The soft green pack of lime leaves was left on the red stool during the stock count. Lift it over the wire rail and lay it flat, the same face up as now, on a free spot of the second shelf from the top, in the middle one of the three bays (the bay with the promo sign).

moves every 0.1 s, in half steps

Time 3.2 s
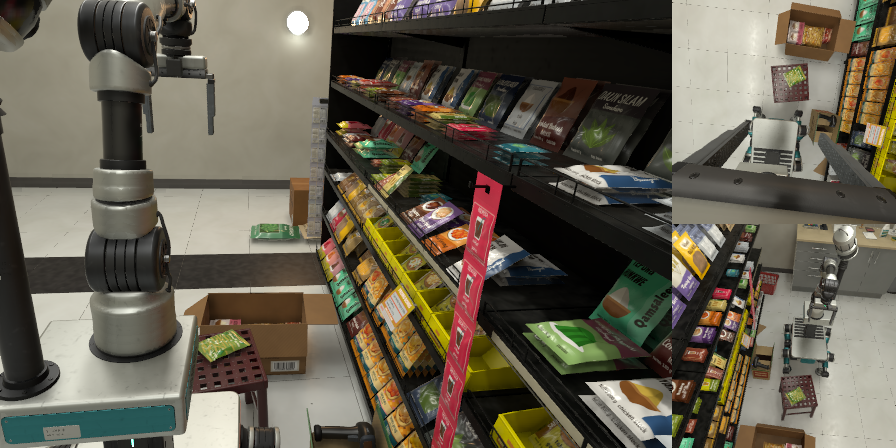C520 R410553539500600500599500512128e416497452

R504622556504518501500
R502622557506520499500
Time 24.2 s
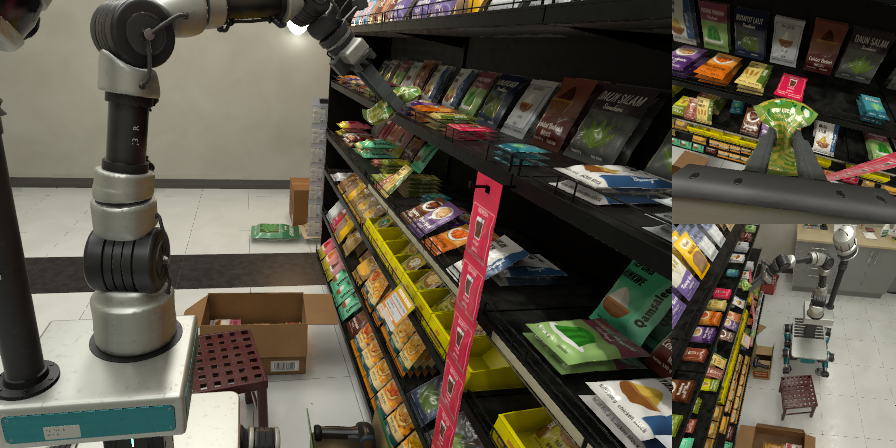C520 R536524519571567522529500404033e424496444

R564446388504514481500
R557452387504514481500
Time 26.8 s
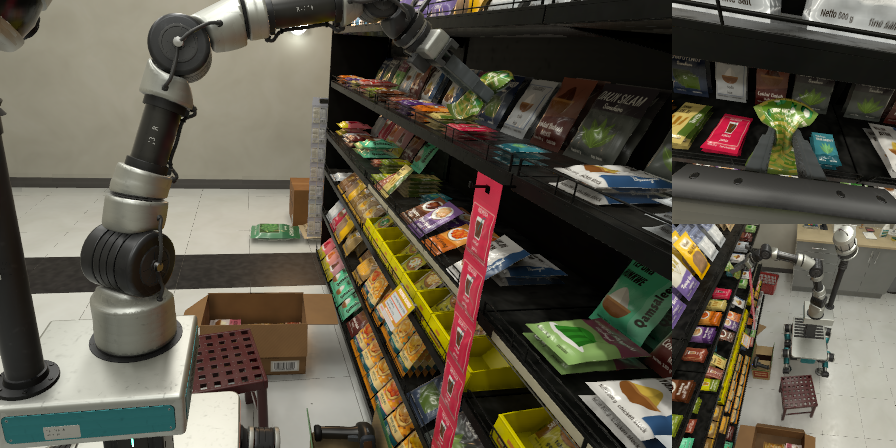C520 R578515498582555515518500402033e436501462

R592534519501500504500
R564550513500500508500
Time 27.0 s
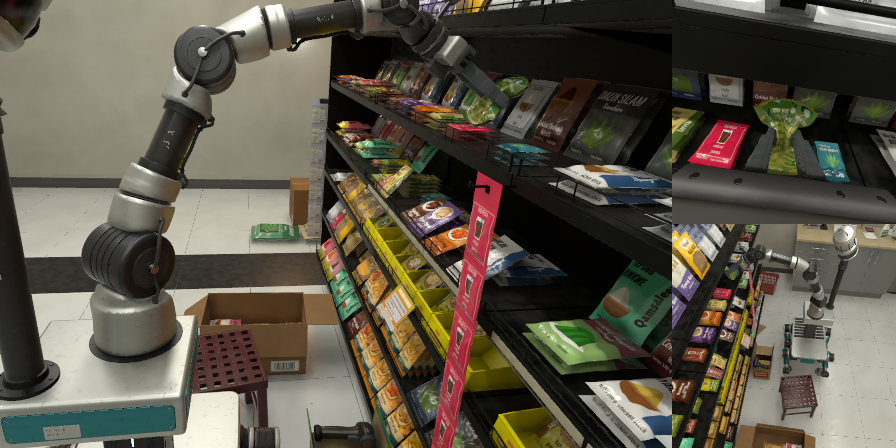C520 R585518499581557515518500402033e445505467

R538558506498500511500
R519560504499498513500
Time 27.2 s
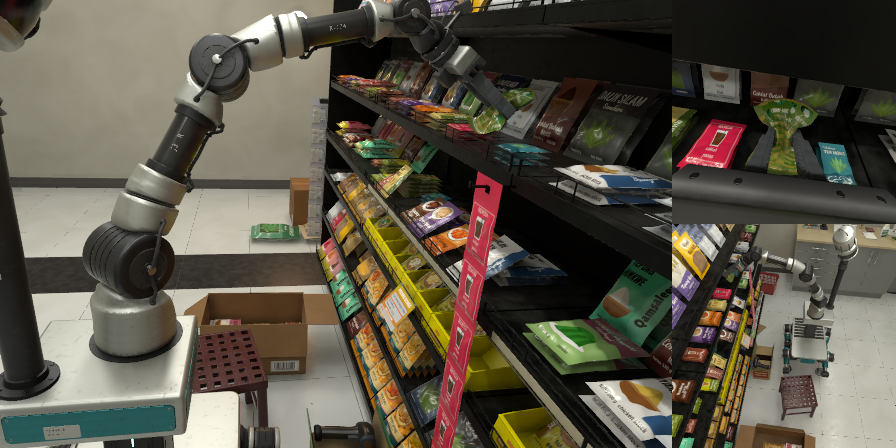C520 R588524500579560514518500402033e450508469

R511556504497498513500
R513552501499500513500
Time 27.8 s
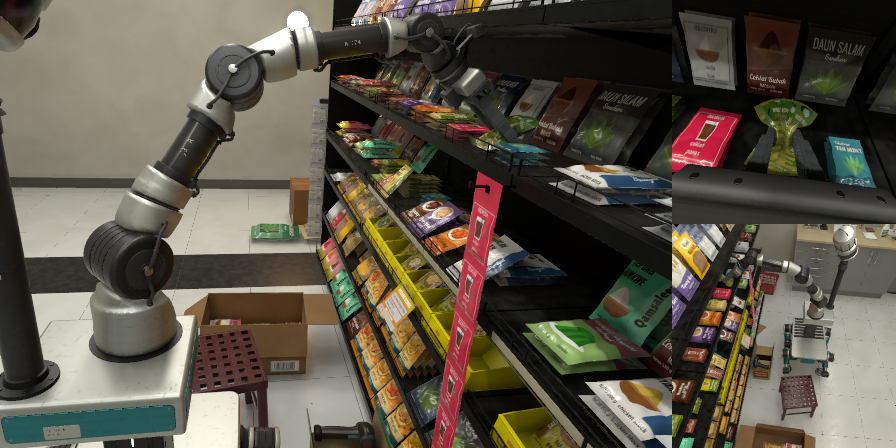C520 R592535500573566514518500402033e457512471

hold
R500504502
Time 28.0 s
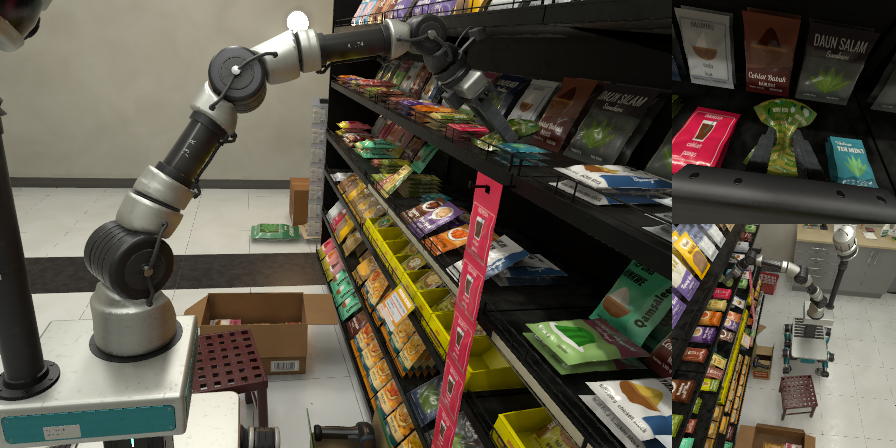C520 R592536500573567514518500402033e458513471

hold
R500500500500500500497
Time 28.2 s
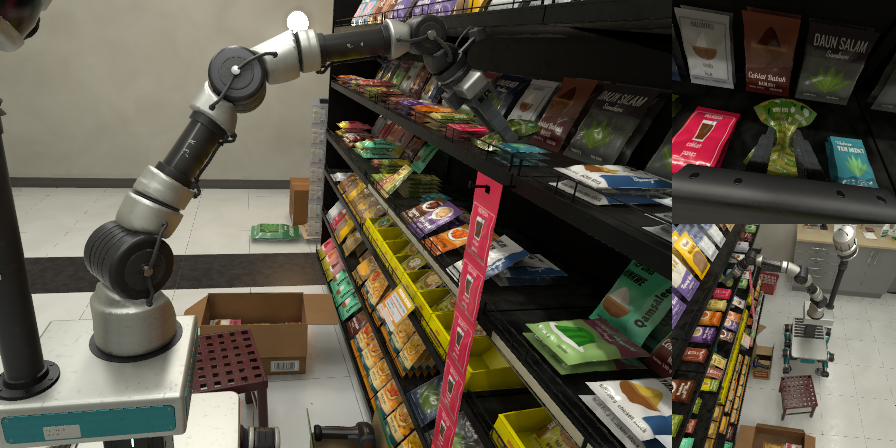C520 R592536500573567514518500402033e458513471

R500500500500500500531
R500500500
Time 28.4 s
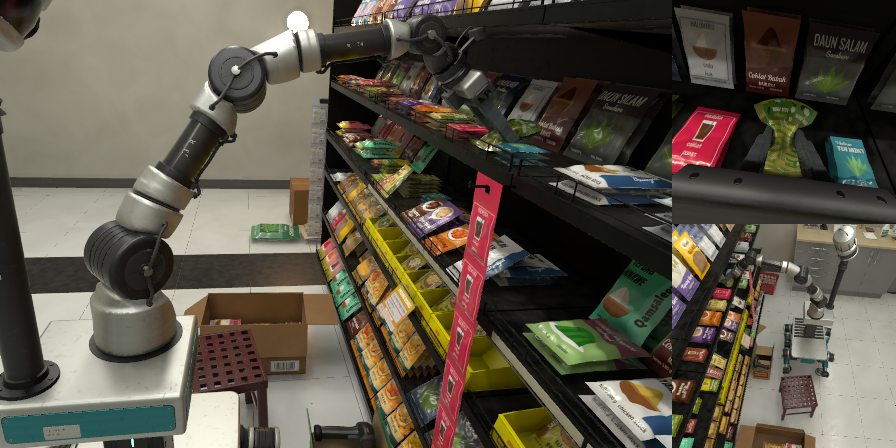C520 R592536500573567514518500402052e458513472

hold
hold
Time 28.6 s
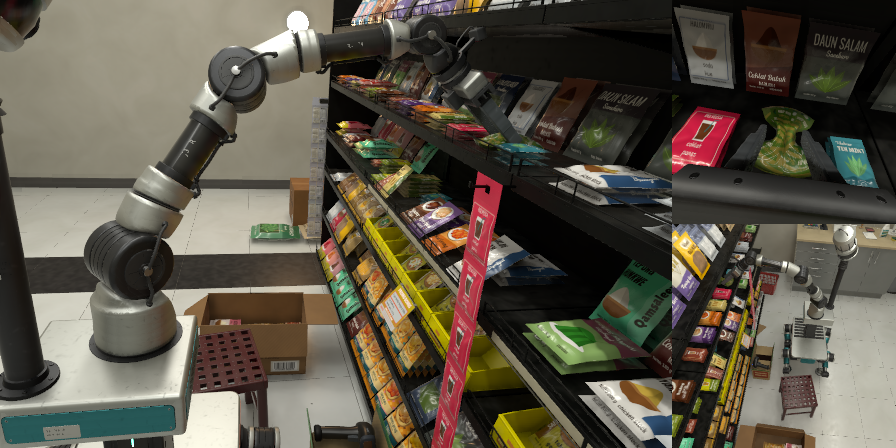C520 R592536500573567514518500402064e458513472

R498498500
R494488499
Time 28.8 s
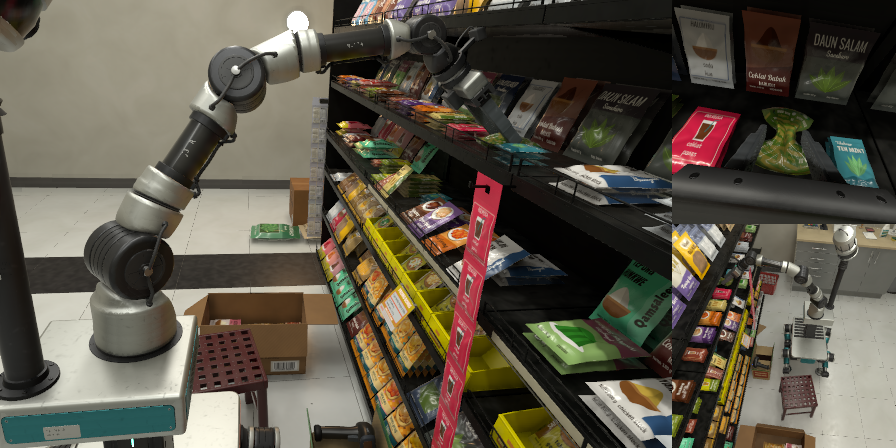C520 R592536500573567514518500402064e458513472

R487478499500500500536
R479462496500500498500
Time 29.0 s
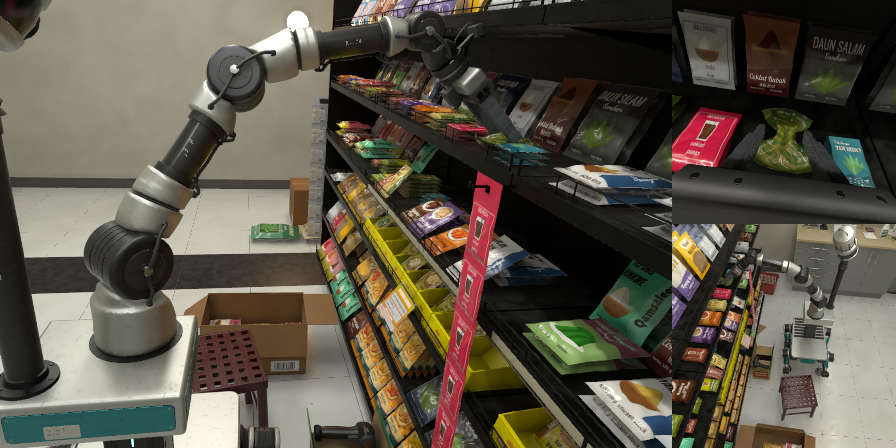C520 R591534500573567514518500402081e457512471

R470454494499500494500
R455446491500500490500
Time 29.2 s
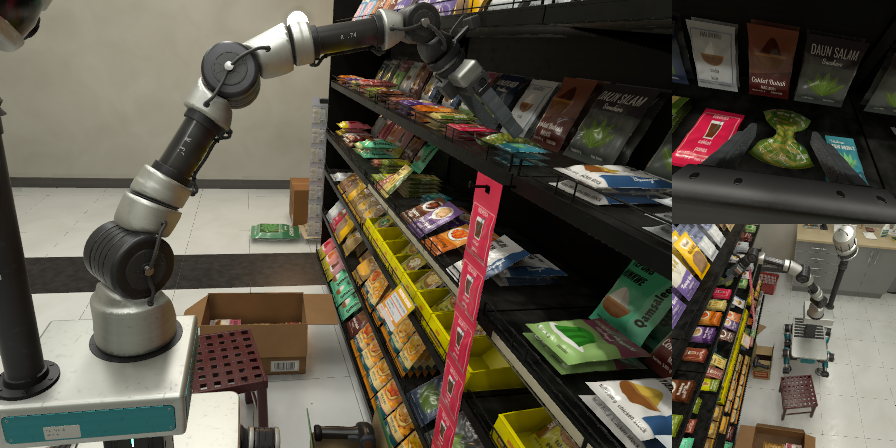C520 R588530500574566513518500402100e455511471

R438444489501500487528
R417448485503500485500
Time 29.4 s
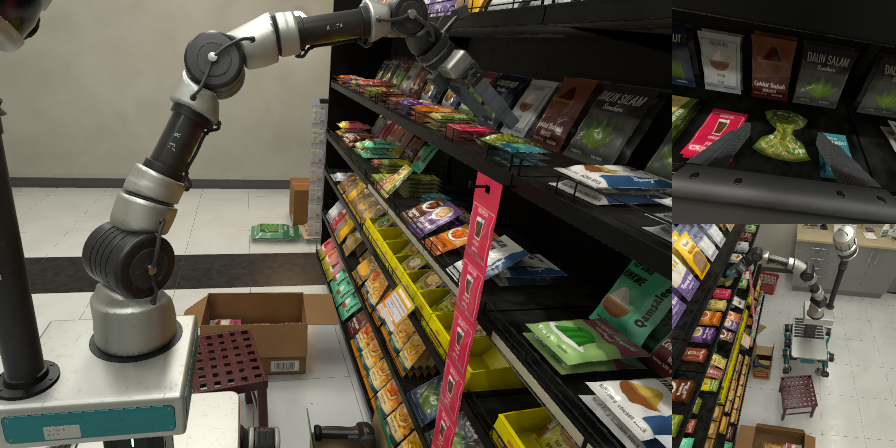C520 R583525499577562514518499402128e449507469

R402456480502500483500
R389466477503500485500
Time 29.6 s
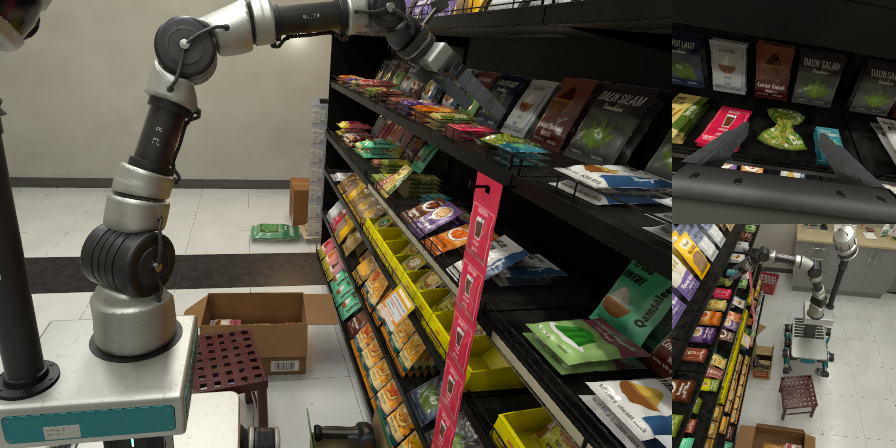C520 R574521497580558514518499402128e438502464

R385472478502500489500
R385476480
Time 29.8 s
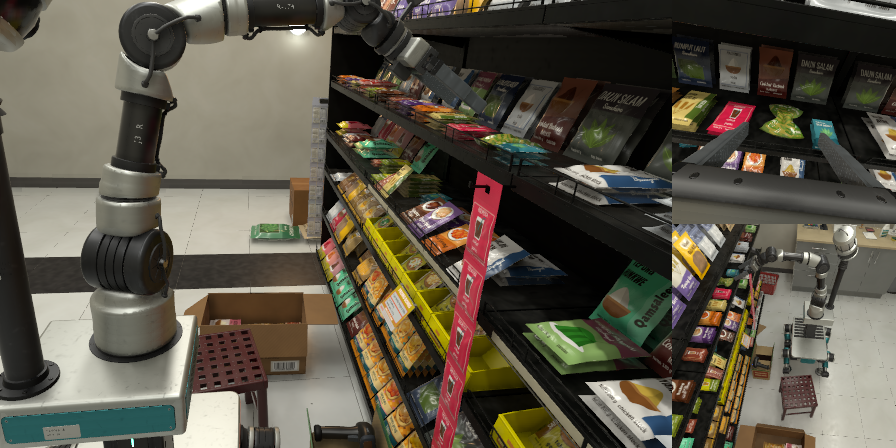C520 R566519496582555515518499402128e428497453

R392478482e471486330
R406480483500500500500e489498355
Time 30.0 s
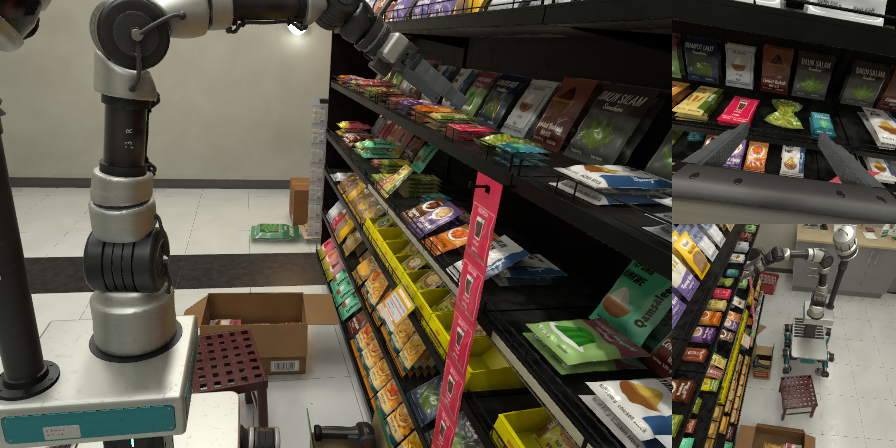C520 R555517494582555515519500402128e425496438

R421478484e490506396
R438480489
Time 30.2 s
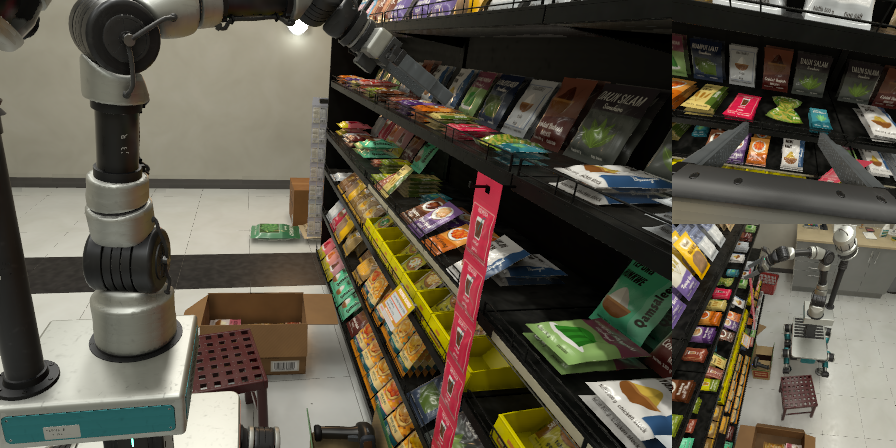C520 R549516493582554515519500402128e424496427

R455486491500500500500
hold
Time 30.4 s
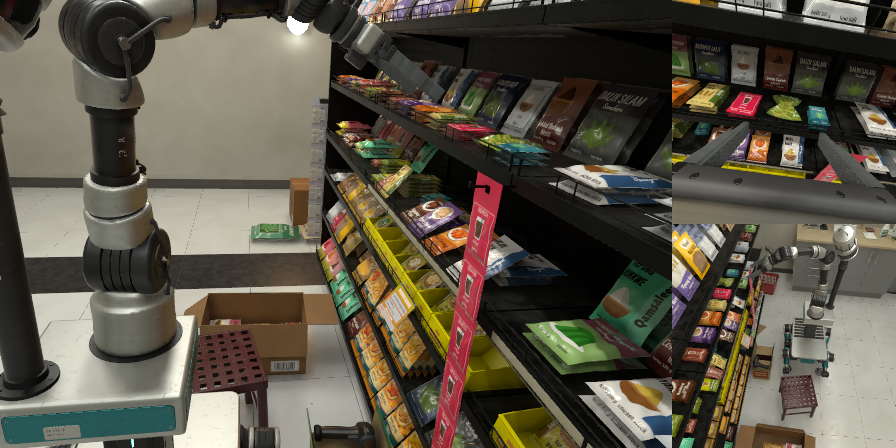C520 R545514492583554515518500402128e424497423

hold
hold
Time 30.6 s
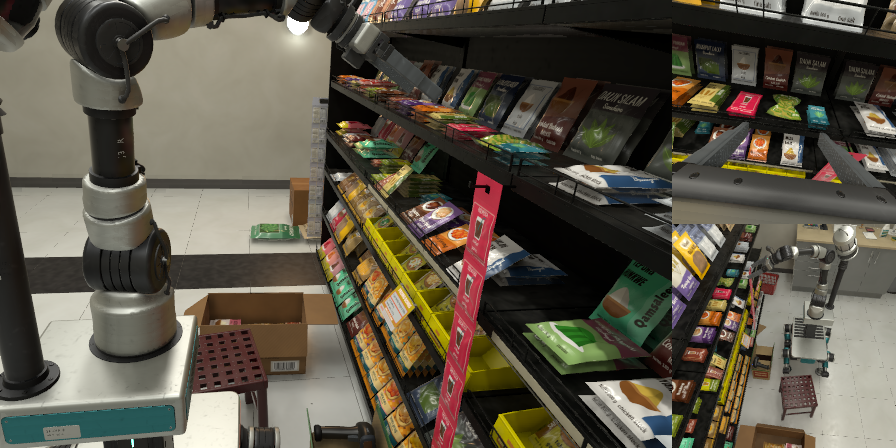C520 R544514491583554515518500402128e423497421

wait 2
R498500500
hold
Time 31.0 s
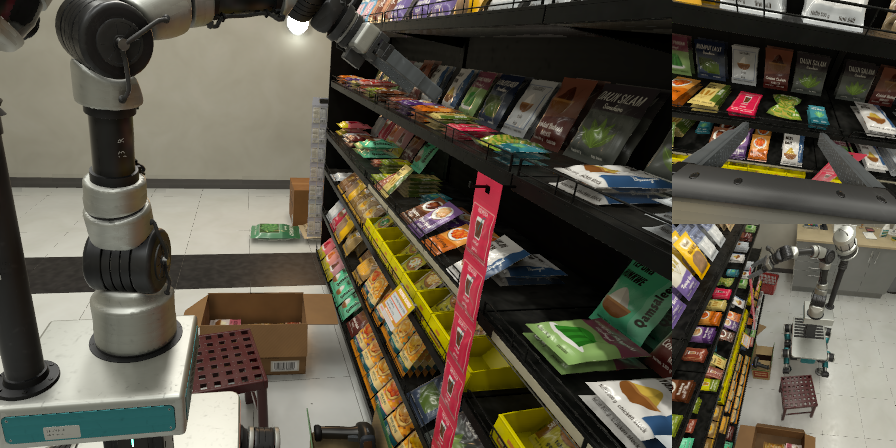C520 R544514492582554515518500402128e423497422

hold
hold
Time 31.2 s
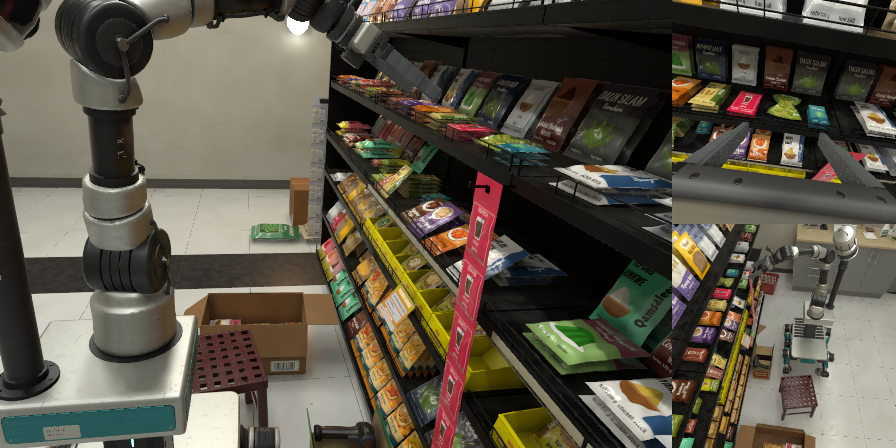C520 R544514492582554515518500402128e423497421

hold
hold
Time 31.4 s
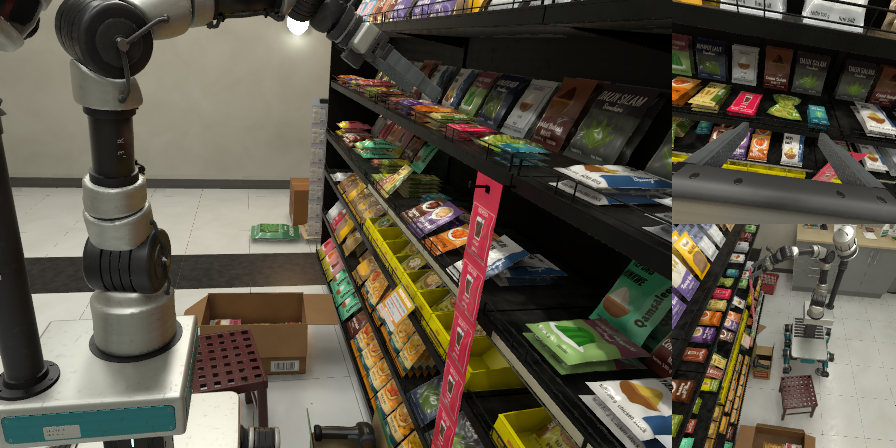C520 R544514492582554515518500402128e423497421

hold
hold
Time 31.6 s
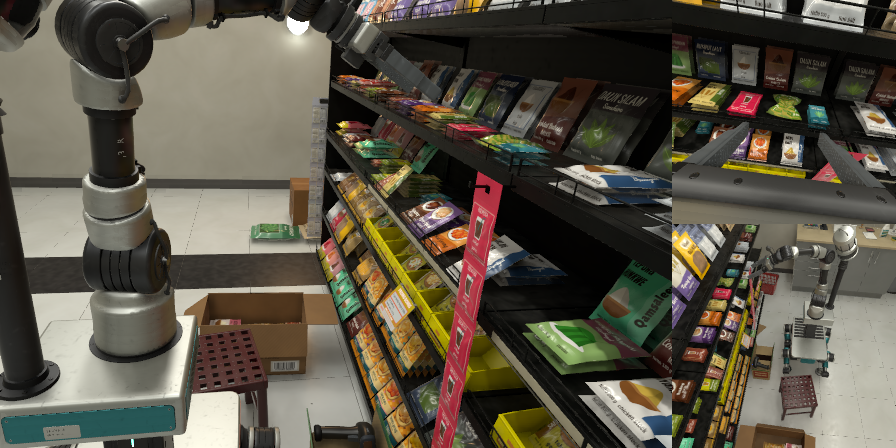C520 R544514492582554515518500402128e423497421

hold
hold
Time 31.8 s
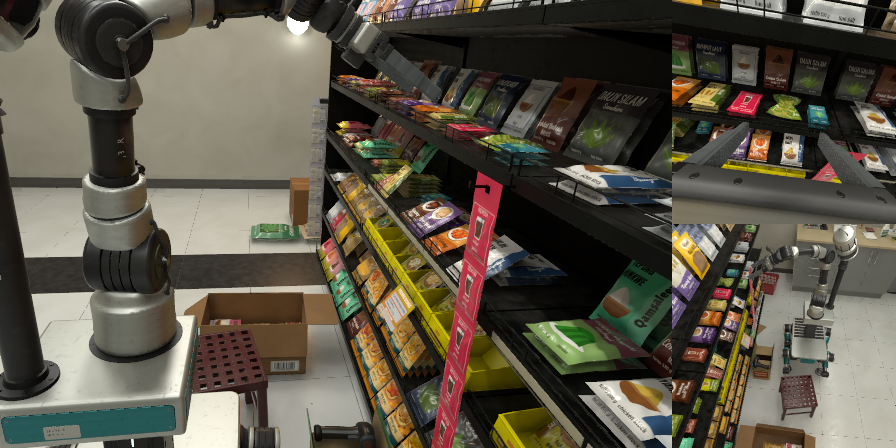C520 R544514492582554515518500402128e423497421

done
